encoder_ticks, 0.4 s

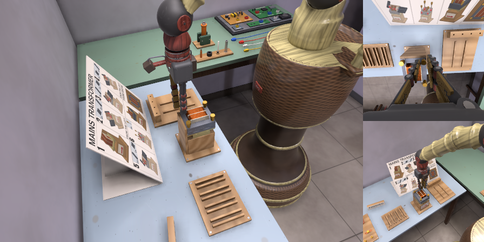R joints -19 16 34 86 -1 44 -166, 581 184 182, 0 -1 -100, 9 -100 1, 21. Torso joints 250. Base. Camera 669 705 680, -11 -67 -73, -97 22 -6
1837,2225,2435,3029,2042,2548,155,21,250,0,0,2048

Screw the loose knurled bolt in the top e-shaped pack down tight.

1837,2225,2435,3029,2042,2549,135,8,250,0,0,2048
